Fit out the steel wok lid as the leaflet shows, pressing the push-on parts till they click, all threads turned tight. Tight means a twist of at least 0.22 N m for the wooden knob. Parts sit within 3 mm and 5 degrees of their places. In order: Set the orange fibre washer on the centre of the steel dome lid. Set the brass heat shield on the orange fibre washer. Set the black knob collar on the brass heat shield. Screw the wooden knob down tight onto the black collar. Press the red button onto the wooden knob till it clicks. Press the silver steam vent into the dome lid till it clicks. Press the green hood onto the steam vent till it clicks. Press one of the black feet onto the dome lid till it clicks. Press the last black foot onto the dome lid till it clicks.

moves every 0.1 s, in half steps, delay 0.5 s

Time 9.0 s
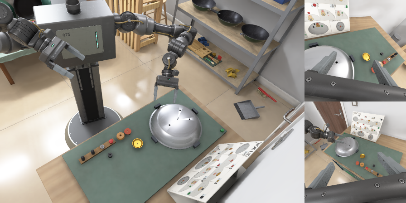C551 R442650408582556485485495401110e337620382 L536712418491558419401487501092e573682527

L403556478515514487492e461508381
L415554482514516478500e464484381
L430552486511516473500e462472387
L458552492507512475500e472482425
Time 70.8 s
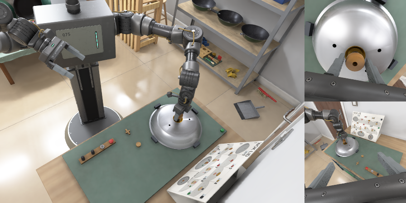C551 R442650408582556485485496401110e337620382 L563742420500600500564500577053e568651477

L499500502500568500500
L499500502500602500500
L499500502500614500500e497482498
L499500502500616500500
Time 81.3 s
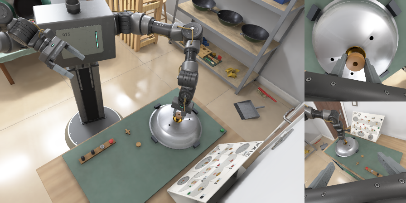C551 R442650408582556485485496401110e337620382 L563742420500600500411500546043e566646475

L500500500500548500500
hold
hold
hold
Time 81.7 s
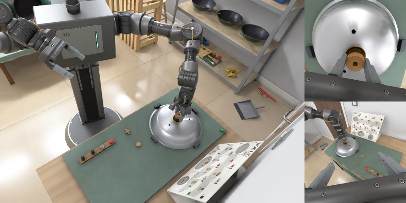C551 R442650408582556485485496401110e337620382 L563743420500600500472500596043e566646475

L500500500500500500510
hold
hold
hold
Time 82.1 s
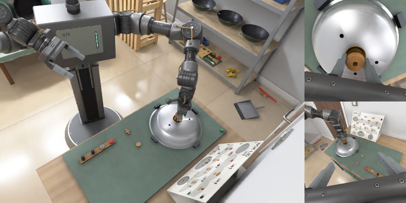C551 R442650408582556485485496401110e337620382 L563743420500600500513500599042e565644475

L500500500500476500500
L500500500500432500500
L500500500500398500500
L500500500500386500500
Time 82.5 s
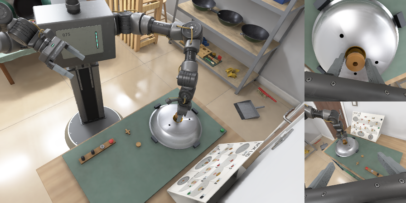C551 R442650408582556485485496401110e337620382 L563743420500600500514500599052e565644475

L499500502500388500500
L500498500500388500500
L500500500500386500500
L500500500500384500500
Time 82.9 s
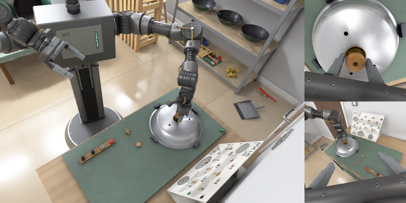C551 R442650408582556485485496401110e337620382 L563743420500600500483500599052e566645475

L499500502500384500500e504508505
L500500500500386500500e500496500
L500500500500386500500
L500500500500386500500e500500500
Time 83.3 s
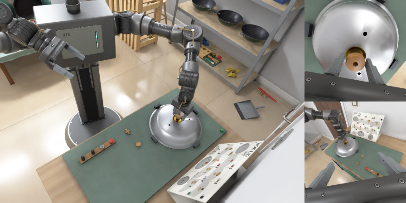C551 R442650408582556485485496401110e337620382 L563742420500600500418500557052e567650476

L499500502500386500500e498496499
L498498499500386500500
L500500500500388500500e500500500
L500500500500386500500
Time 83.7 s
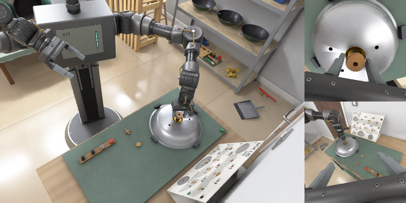C551 R442650408582556485485496401110e337620382 L563743420500600500402500479052e568651477

L500500500500386500500e500502500
L500500500502386501500e500498500
L500498500500386500500e496494495
L500498500500384500500
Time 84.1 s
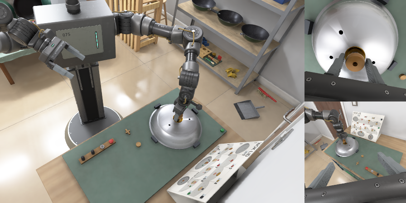C551 R442650408582556485485496401110e337620382 L563743420500600500447500415052e568652477

L499500502500388500500e500500500
L499500502502388501500
L500500500500386500500e496494495
L500502500500384500500e498494499
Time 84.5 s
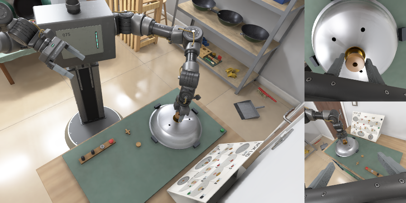C551 R442650408582556485485496401110e337620382 L563743420500600500525500403052e568652477

L500498500500410500500
L500498500500452500500
hold
hold
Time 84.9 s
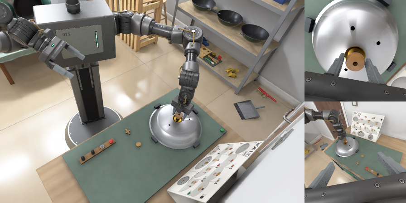C551 R442650408582556485485496401110e337620382 L563742420500600500587500451052e568652477

L500500500500500500460
L499500502500500500460
L499500502500500500460
L500500500500500500490
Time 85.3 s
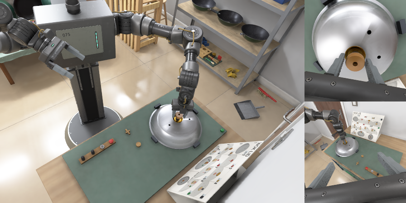C551 R442650408582556485485496401110e337620382 L563742420500600500600500500052e568652477

L500500500500522500490
L500500500500562500490
L500500500500594500500
L500500500500604500500e495482494
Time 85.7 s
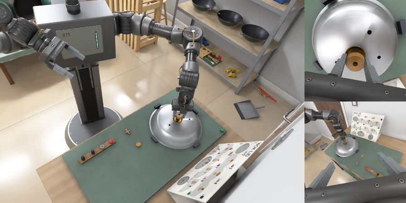C551 R442650408582556485485496401110e337620382 L563743420500600500600500500043e568652477

L500500500500606500500
L500500500500604500500
L500500500500604500500
L500500500500604500500
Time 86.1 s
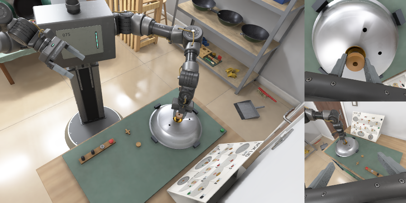C551 R442650408582556485485496401110e337620382 L563743420500600500596500473043e567651477

L500500500500606500500
L500500500500606500500
L500502500500592500500
L500504500500568500500e502508501
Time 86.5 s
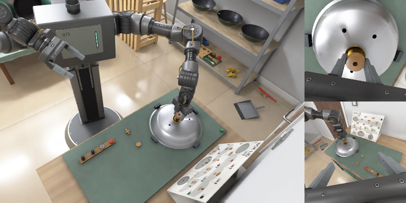C551 R442650408582556485485496401110e337620382 L563743420500600500552500415043e567648476

L500504500500550500500
L500506500500544500500
L500508500500542500500
L500508500500542500500
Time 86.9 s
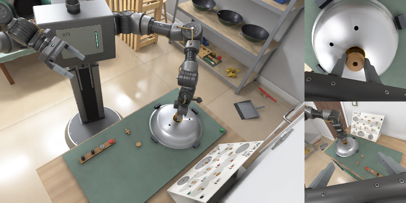C551 R442650408582556485485496401110e337620382 L563743420500600500482500402043e566646475

L500508500500542500500
L500508500500542500500
L500508500500542500500e505516504
L500508500500544500500e505516504
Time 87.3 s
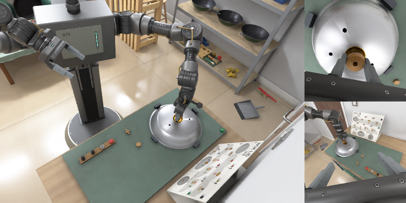C551 R442650408582556485485495401110e337620382 L563743420500600500448500415043e566646475

L500508500500544500500e503510502
L500508500500544500500e498500496
L500508500500536500500
L500508500
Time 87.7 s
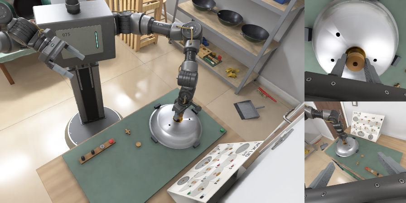C551 R442650408582556485485495401110e337620382 L563743420500600500426500433043e566645475

hold
hold
L500506500
L500504500500502500510
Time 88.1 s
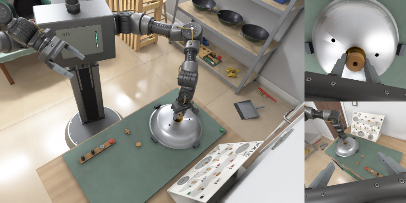C551 R441650408582556485485495401110e337620382 L563743420500600500410500457043e566647475

hold
hold
hold
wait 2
L500488500
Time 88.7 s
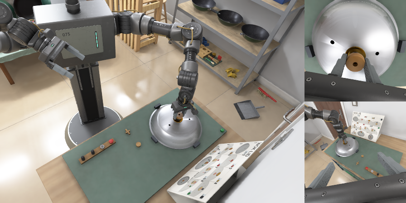C551 R442650408582556485485496401110e337620382 L563743420500600500408500461043e566646475

L500476500
L498452499497504500500
L492436497493506499500
L462440483486510499500
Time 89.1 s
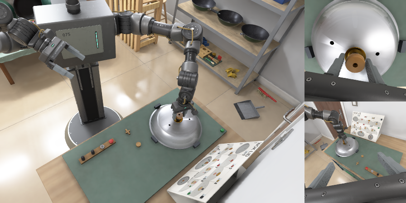C551 R442650408582556485485496401110e337620382 L563743420500600500408500462053e566646475

L425460472481512498497
L400480465480514497500
L391492461480514497500e485492473
L389500460481512498500e481494462
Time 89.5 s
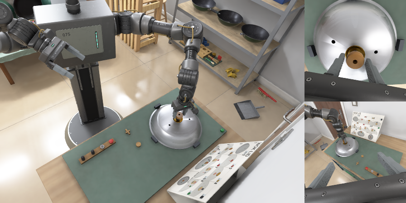C551 R442650408582556485485496401110e337620382 L563739420500600499407500463053e566644476

L389500460480512500500e476498456
L388500461478514498500
L387498463480514497500
L388498461480514497497
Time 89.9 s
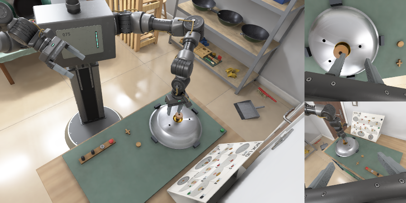C551 R442650408582556485485495401110e337620382 L550729415502599487405498470050e566639479

L388504461481514498500
L391512461478514498500e446510430
L391522461478514498500
L394534463477514497500
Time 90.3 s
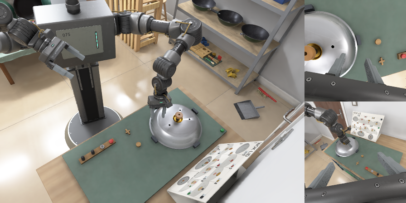C551 R442650408582556485485496401110e337620382 L528729407502596473402496480050e562639470

L399544464478514498500
L406556468480514497500
L417564471480514497500
L430564476480512497500e454572459
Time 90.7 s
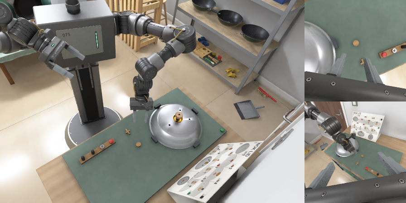C551 R442650408582556485485496401110e337620382 L505730399501592460401496490047e552640456

L446556481484510498500
L464542487488506499500
L481528492493504499500
L491514498
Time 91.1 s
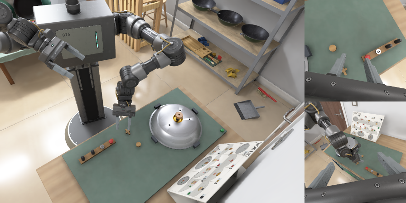C551 R442650408582556485485496401110e337620382 L484739391498585447400498500047e539650441

hold
hold
hold
L499506494500500500496
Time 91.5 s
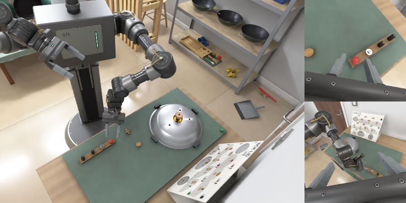C551 R442650408582556485485496401110e337620382 L472750387495578438400500507047e531663435

L500516490500500500491
L500528490
L499534492
L501530496
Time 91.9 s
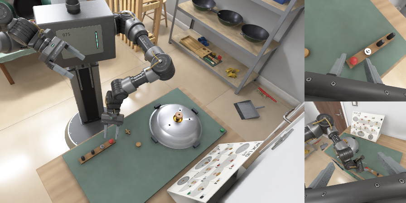C551 R442650408582556485485496401110e337620382 L471752387495577437400500508047e530665435

L500522500
L500510500
hold
hold
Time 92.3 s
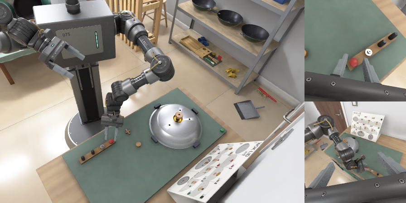C551 R442650408582556485485496401110e337620382 L471755385495577437400500508038e530668435

L500500500500500500462
hold
hold
hold
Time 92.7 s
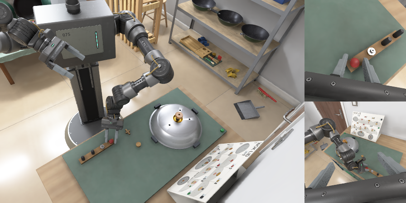C551 R442650408582556485485496401110e337620382 L471760384495577437400500508038e530672435

hold
hold
hold
hold
L502490501
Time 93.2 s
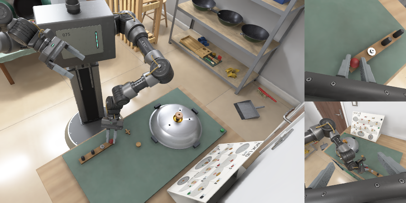C551 R442650408582556485485496401110e337620382 L471760384495577437400500508023e530672435

L505480504
L523470510500494500500
L548464520500488500500
L572460531500482500500e538458522
L590460537500476500500e545454527
L599458542500474500500e549450535
L602460541501474498500
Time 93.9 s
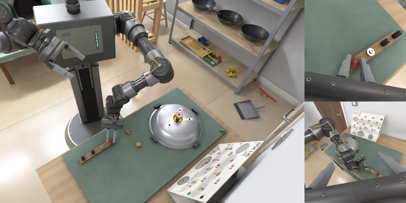C551 R442650408582556485485496401110e337620382 L471758384495577437400500508022e531671435

L604460543501474498500
L604460543501472498500
L602462544500472500500
L602464544500472500500e547460557
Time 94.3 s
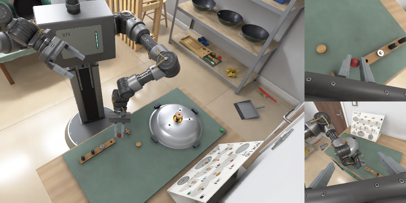C551 R442650408582556485485496401110e337620382 L484750390502577436400500497022e538663440

L607466545501472498500e548460565
L605470544501474498500e547466570
L607474545501474498500
L606478547500474500500
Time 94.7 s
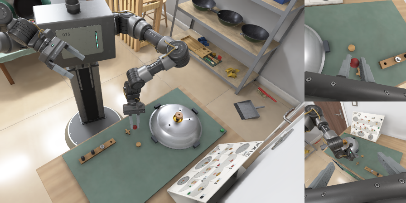C551 R442650408582556485485496401110e337620382 L505742399513577438402500478022e549654449

L606482547500474500500
L604486545500474500500
L592490541500476500500
L575494533501480498500e526520568
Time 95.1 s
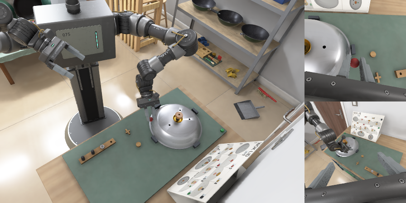C551 R442650408582556485485496401110e337620382 L526735408525577442408500460022e559647463

L553496523501486498500e516514545
L533498516500492500500
L515498507498496499500
hold
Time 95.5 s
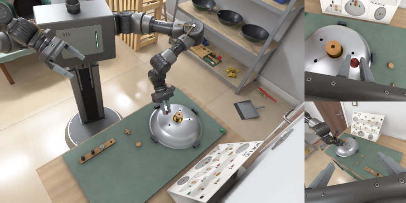C551 R442650408582556485485496401110e337620382 L548731418535577447417500444022e569646483

hold
hold
L506502492
L514502485
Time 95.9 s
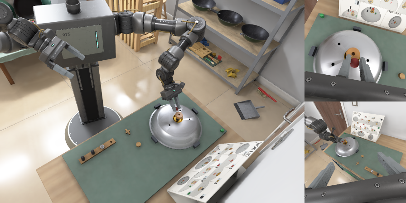C551 R442650408582556485485496401110e337620382 L559730423540578452423500436022e573648493

L519502479
L517502478
L514504483
L509506489
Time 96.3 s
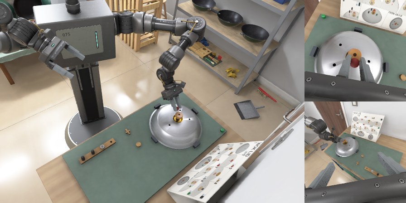C551 R442650408582556485485496401110e337620382 L560730424541577451424500435022e573648494

L505510496
L503512500
L500514500
L500516500
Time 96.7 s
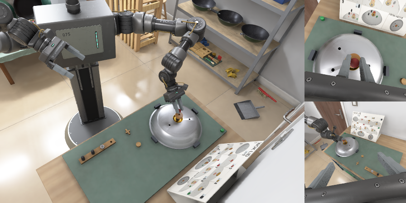C551 R442650408582556485485496401110e337620382 L563731420541577452424500435022e573649494

L500516500
L501516498
L501516498
L501520498
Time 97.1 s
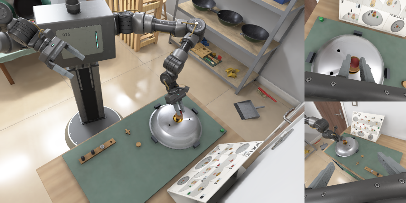C551 R442650408582556485485496401110e337620382 L565733419541577452424500435022e573651494

L502520497
hold
hold
L501512498
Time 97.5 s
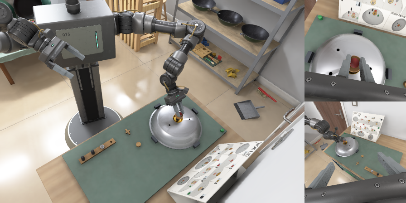C551 R442650408582556485485496401110e337620382 L565735418541577451424500435022e574652494

L502504501
L500500500
L500498500
hold
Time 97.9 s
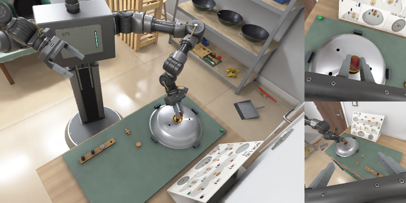C551 R441650408582555485485495401110e337620382 L564735418542576451424500435022e574653494

L500496500
hold
hold
hold
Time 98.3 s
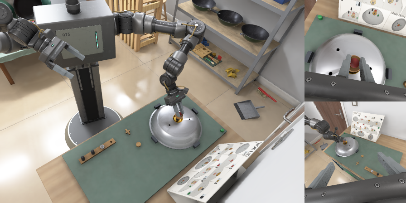C551 R442650408582556485485496401110e337620382 L564735418541577451424500435022e574653494

hold
L499500502
L499502502500500500510
hold
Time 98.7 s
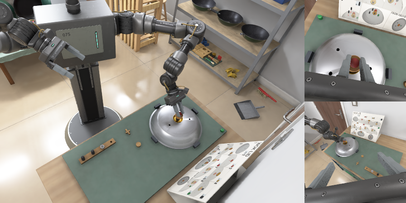C551 R442650408582556485485496401110e337620382 L565735418541577451424500435022e574653494

hold
L500502500
hold
hold
hold
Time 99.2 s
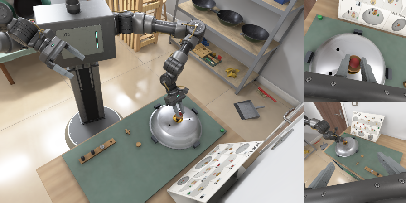C551 R442650408582556485485496401110e337620382 L565735418541577451424500435033e574653494

L500490500
L500482500500502500500
L500478500500510500500
L500480500500520500500
L499484502500528500500
L497486500500534500500e511506561
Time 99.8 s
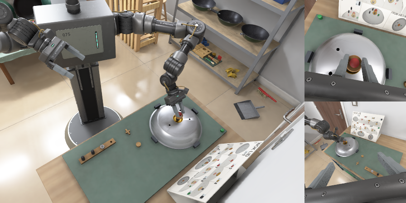C551 R442650408582556485485496401110e337620382 L565735418541577451424500435032e574653494

L492488497500536500500e507506556
L482488491500538500503e504504544
L449498481500532500500e499504504
L416506468499528502504e496502459
